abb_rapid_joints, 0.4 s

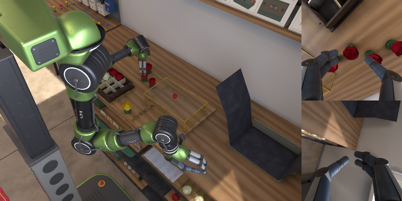R joints 58 -16 138 0 -110 -1, 280 -537 247, 42 -66 -62, 33 -52 79, 13, tips 0 -15 146, 12 14 146, -12 14 147. L joints -9 21 76 -33 -72 -124, 640 195 101, 0 0 -100, 72 69 0, 65, tips 0 41 145, 12 -41 147, -12 -41 147. Torso joints 780. Base. Camera -203 -835 1164, 46 53 -71, 74 -68 -3
T_ROB_R: MoveAbsJ [58.2,-16.5,138.5,0.3,-110.1,-0.6], vmax, fine, tool0;
T_ROB_R: g_MoveTo 12.5;
T_ROB_R: Set_thumb [0.0,-15.4,145.7];
T_ROB_R: Set_index [11.5,14.5,146.3];
T_ROB_R: Set_middle [-11.5,13.9,146.7];
T_ROB_L: MoveAbsJ [-8.5,20.7,75.8,-32.6,-72.3,-124.3], vmax, fine, tool0;
T_ROB_L: g_MoveTo 65.1;
T_ROB_L: Set_thumb [0.0,41.4,145.1];
T_ROB_L: Set_index [11.5,-41.1,146.7];
T_ROB_L: Set_middle [-11.5,-40.6,146.6];
Set_torso [779.6];
Set_base [0.0,0.0,0.0];

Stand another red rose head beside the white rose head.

T_ROB_R: MoveAbsJ [58.1,-16.4,138.5,0.2,-110.1,-0.5], vmax, fine, tool0;
T_ROB_R: g_MoveTo 12.2;
T_ROB_R: Set_thumb [0.0,-15.1,145.8];
T_ROB_R: Set_index [11.5,14.2,146.3];
T_ROB_R: Set_middle [-11.5,13.8,146.8];
T_ROB_L: MoveAbsJ [-8.6,21.0,73.1,-33.0,-70.3,-122.8], vmax, fine, tool0;
T_ROB_L: g_MoveTo 47.8;
T_ROB_L: Set_thumb [0.0,30.9,145.1];
T_ROB_L: Set_index [11.5,-31.1,146.7];
T_ROB_L: Set_middle [-11.5,-30.6,146.7];
Set_base [0.0,-0.1,0.0];
